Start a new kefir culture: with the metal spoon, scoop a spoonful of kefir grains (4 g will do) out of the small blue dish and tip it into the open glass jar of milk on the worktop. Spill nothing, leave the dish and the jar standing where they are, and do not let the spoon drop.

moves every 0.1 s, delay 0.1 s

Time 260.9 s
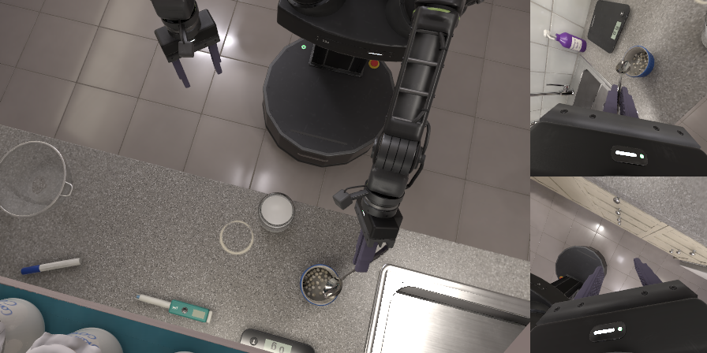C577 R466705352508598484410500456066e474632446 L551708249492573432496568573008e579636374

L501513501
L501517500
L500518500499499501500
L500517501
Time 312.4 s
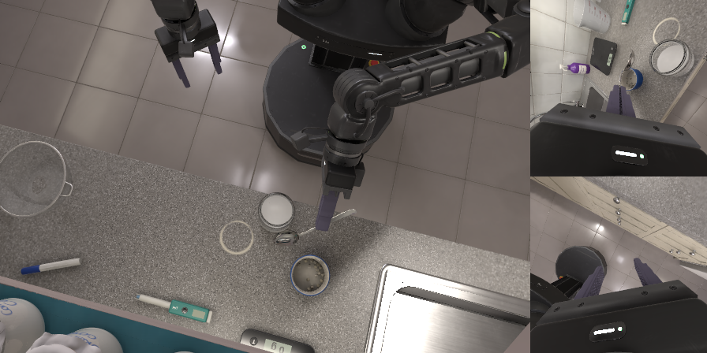C577 R466705352508598484410500456066e474632446 L530695267487570430499571571002e617648347

L503515499507482517500
L501516500507482518500
L500517499506482519500
L499519499505483520500e506511493
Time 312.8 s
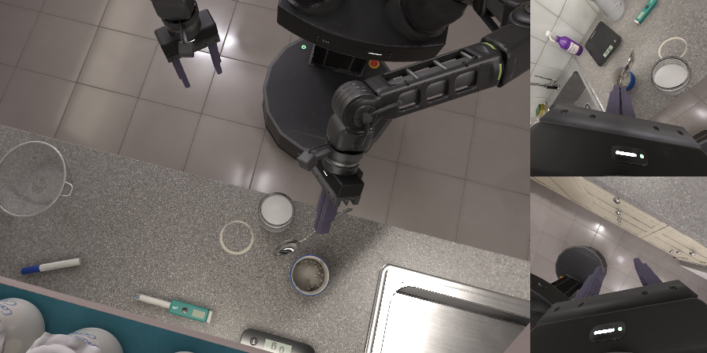C577 R466705352508598484410500456066e474632446 L530702267487573433465560572002e617650346

L498524499504486519500
L498529499503488516500
L499529499502493510500
L500526500
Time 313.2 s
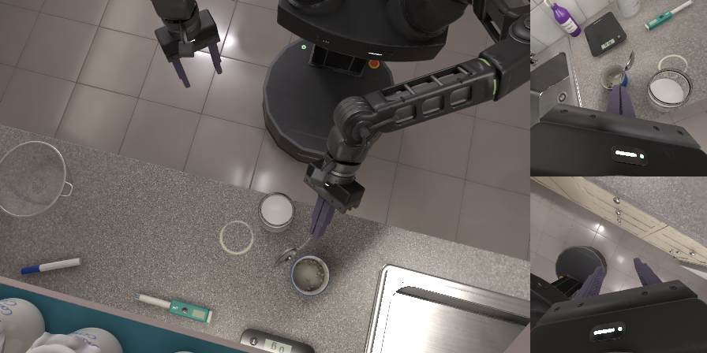C577 R466705352508598484410500456066e474632446 L529713266482573434437543565002e619655343

L501515501
L501503502
hold
L501499501
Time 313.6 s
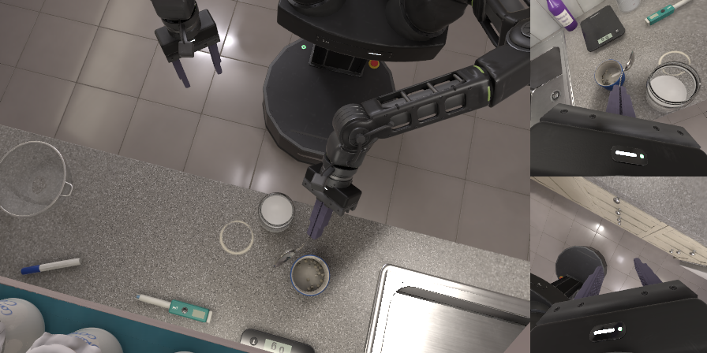C577 R466705352508598484410500456066e474632446 L529719266481573435437542565002e620657342

L501500500
L503505498498503502500
L504511496497506504500e516508497
L506519494497507505500
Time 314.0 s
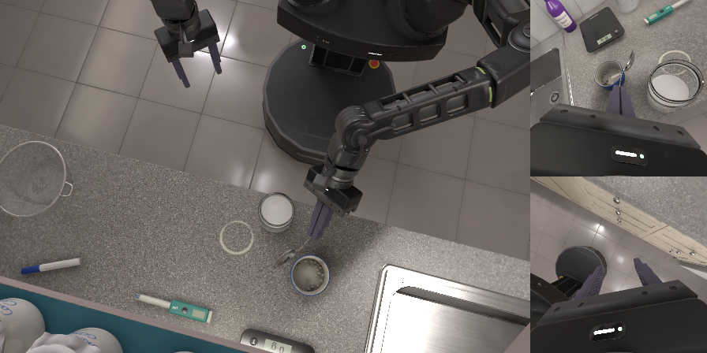C577 R466705352508598484410500456066e474632446 L530722265476571434438542567002e623658341

L506524494497508505500
L505522496
L505516497
L505509497
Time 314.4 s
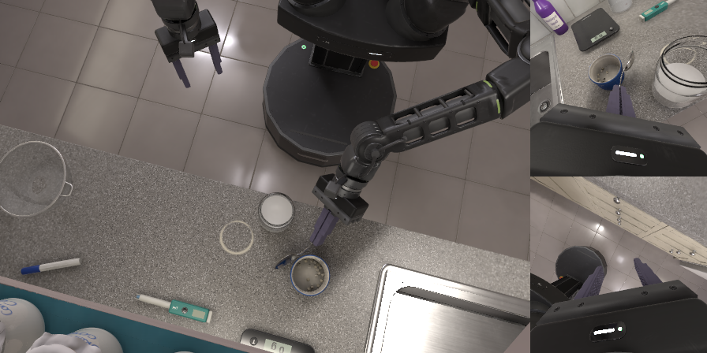C577 R466705352508598484410500456066e474632446 L531731262469568434441541570002e628662340

L507505495
L508502495
L509500494
L509498493
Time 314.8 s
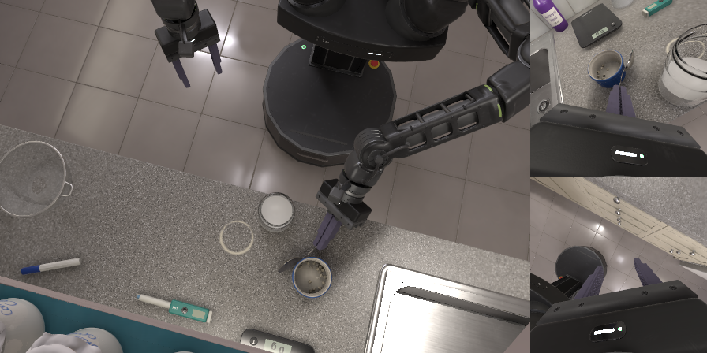C577 R466705352508598484410500456066e474632446 L534733260469568434442541570002e629663340

L509498493499500501500
L508498494
L507499495
L505499496
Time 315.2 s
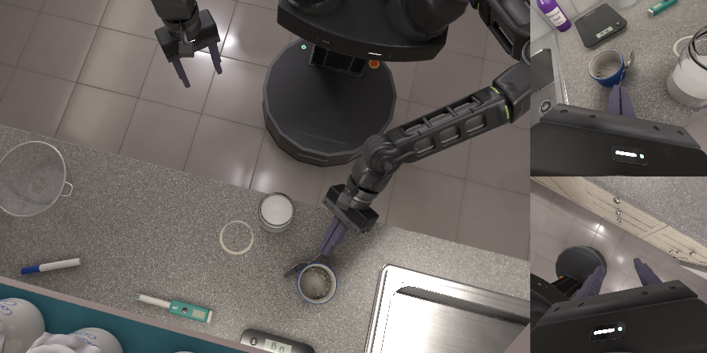C577 R466705352508598484410500456066e474632446 L537733257468568434442541570002e631663340

L504499497
hold
hold
hold
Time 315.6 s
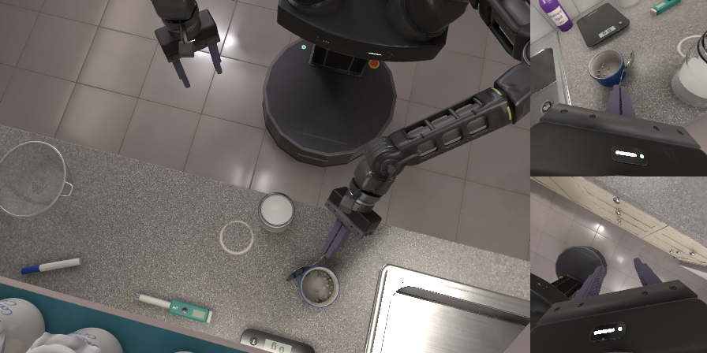C577 R466705352508598484410500456066e474632446 L538733256468568434441541570002e632664340

L497498505500504500500e503502500
L495497509499508499500e507501501
L501497509497511499500
L508498506496514500500
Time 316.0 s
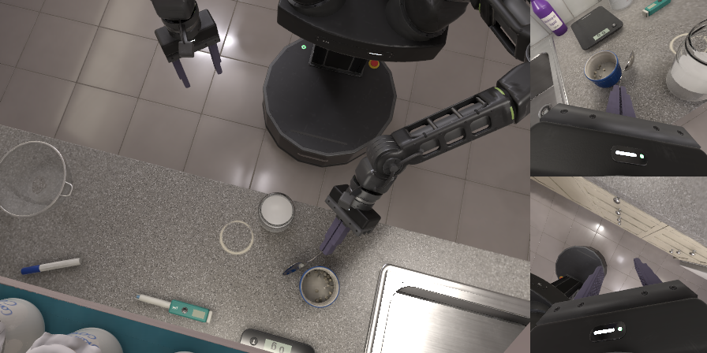C577 R466705352508598484410500456066e474632446 L537732258462567436450543575002e635663341

L513500505496516500500
L515500504496517499500
L515500503496517500500
L515501503496516500500e521504507
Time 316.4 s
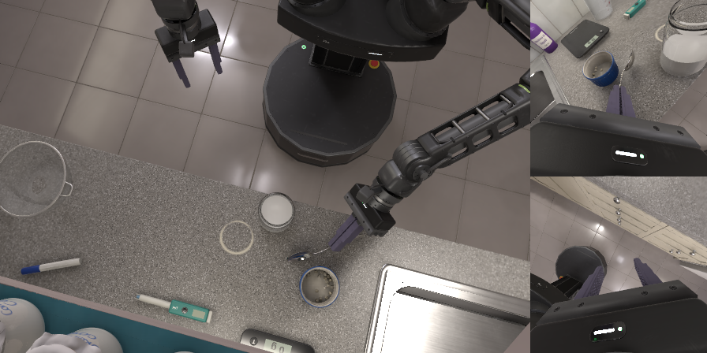C577 R466705352508598484410500456066e474632446 L542733260449564442468548582002e642662344

L513502503496513500500
L510502503496510501500
L507505502497507501500
L504507501499504500500
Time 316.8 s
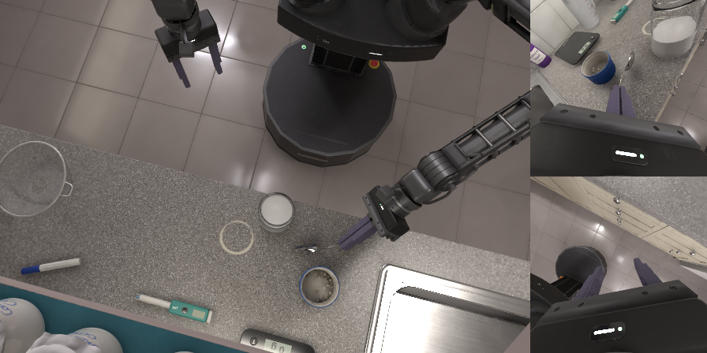C577 R466705352508598484410500456066e474632446 L548734261439561449482552583002e651665346

L501505501
L500503501
hold
hold
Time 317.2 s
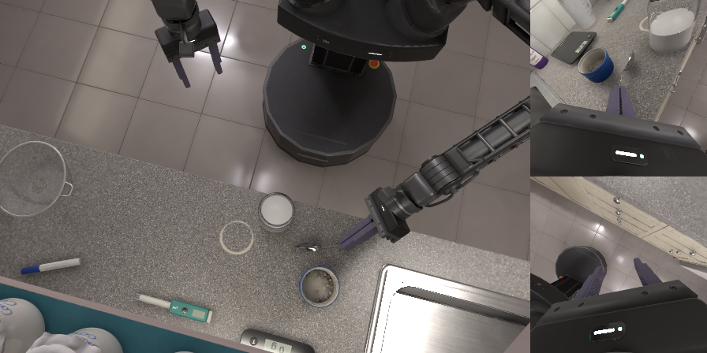C577 R466705352508598484410500456066e474632446 L548736261438560450484553584002e652668346

L501499501
hold
L500499501500500500512
hold
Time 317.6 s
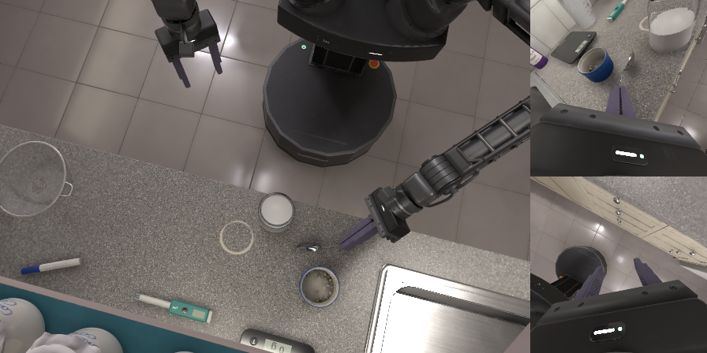C577 R466705352508598484410500456066e474632446 L548736261438561450484553584002e652668346

hold
hold
hold
hold
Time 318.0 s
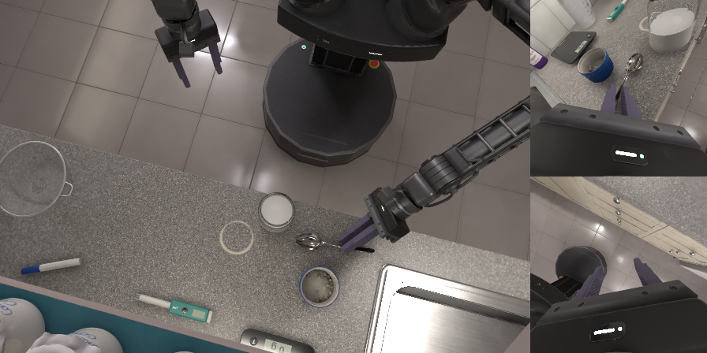C577 R466705352508598484410500456066e474632446 L548736261438561450484552584014e652668346

L501499501500500500505
L501498501
L500496502499500500506
L500494503
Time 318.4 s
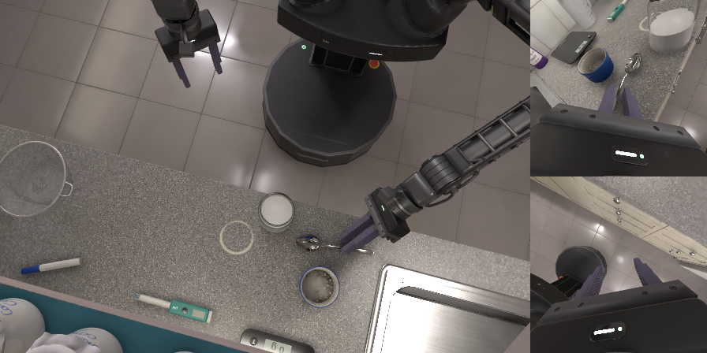C577 R467705352508598484410500456066e474632446 L548736261438560450484553583025e652667346

L500492505500500500508
L499488507
L499484509500500500511
L499478512
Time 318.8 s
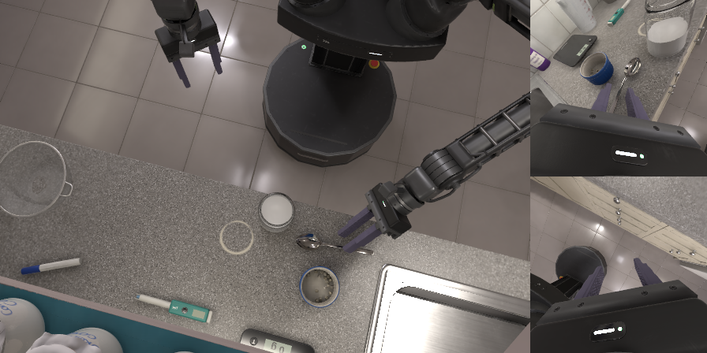C577 R466705352508598484410500456066e474632446 L548732263438560450484553583037e652665347

L499471515500500500519
L504463513
L512458511500500500525e516490517
L522459514
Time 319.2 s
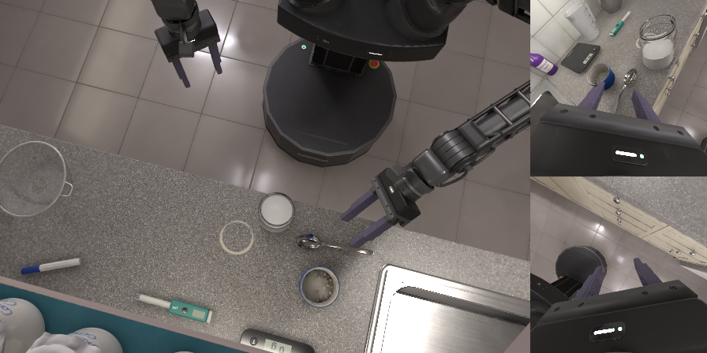C577 R466705352508598484410500456066e474632446 L549718268438560450484553583065e654657353

L531463518500500500519
L535469521
L536476522
L530484518
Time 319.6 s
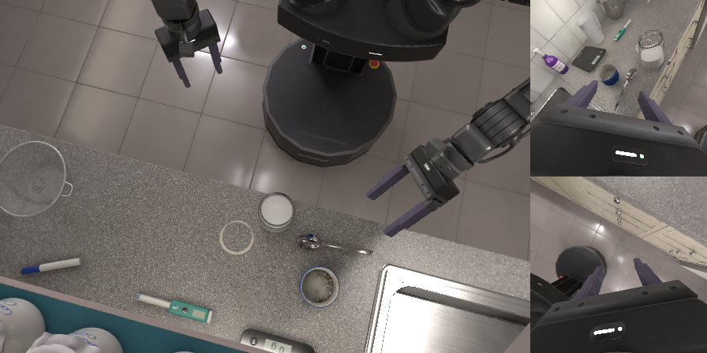C577 R467705352508598484410500456066e474632446 L564702278438560449484553583088e668651369

L522491513
L512496507
L504498502
hold
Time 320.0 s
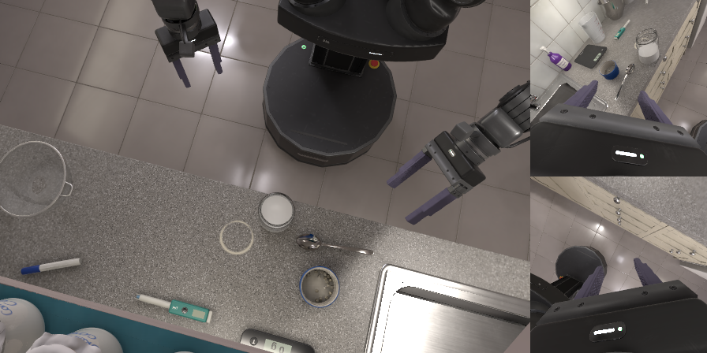C577 R467705352508598484410500456066e474632446 L570699281438560450484553583088e672652375

hold
hold
hold
hold
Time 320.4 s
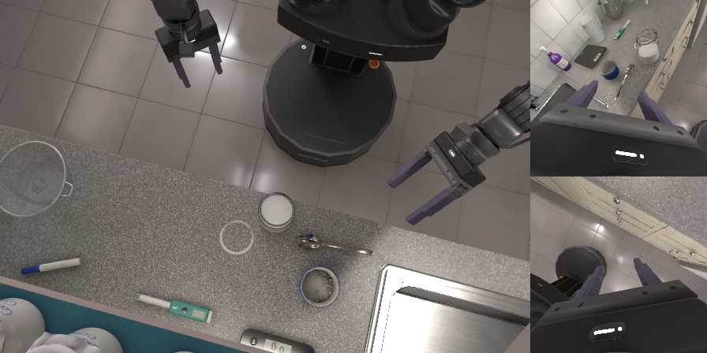C577 R467705352508598484410500456066e474632446 L570699281438560450484553583088e672652374

hold
hold
hold
hold
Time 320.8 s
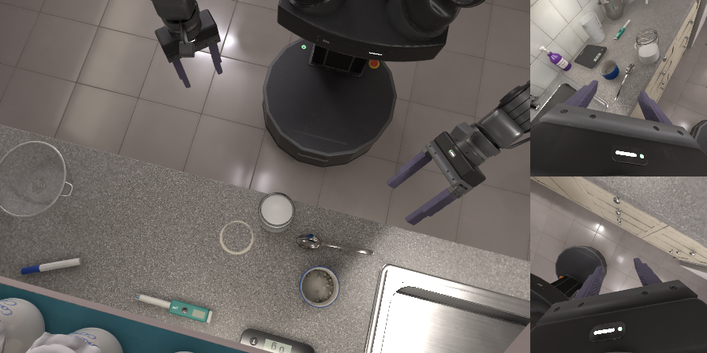C577 R467705352508598484410500456066e474632446 L570699281438560450484553583088e672652374

hold
hold
hold
hold
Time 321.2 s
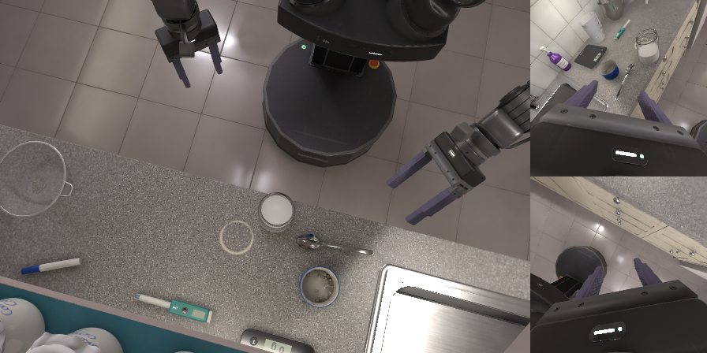C577 R467705352508598484410500456066e474632446 L570699281438560450484553583088e672652374

hold
hold
hold
hold
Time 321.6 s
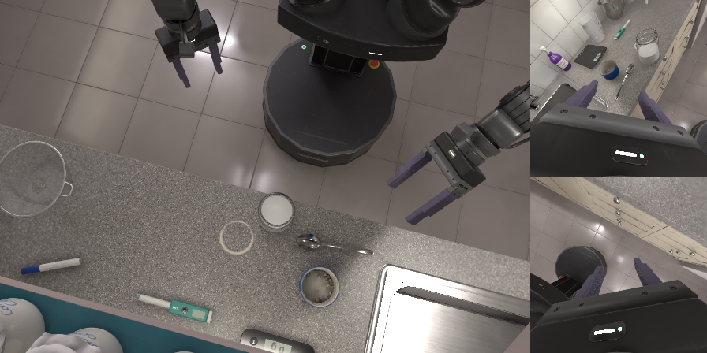C577 R467705352508598484410500456066e474632446 L570699281438560450484553583088e672652374

done
